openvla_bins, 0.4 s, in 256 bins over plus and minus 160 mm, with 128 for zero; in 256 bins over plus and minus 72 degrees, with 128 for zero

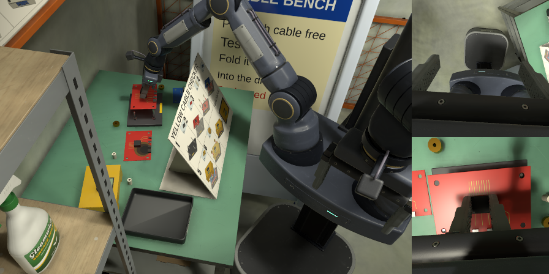R -239 -170 1343, -38 64 67, -7 -74 67, 23. L 234 104 561, -4 67 74, -75 -51 42, 110. Base. Camera 987, 4 -67 -74

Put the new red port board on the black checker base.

128 129 129 128 128 128 0 128 128 128 128 128 128 255 128 128 128
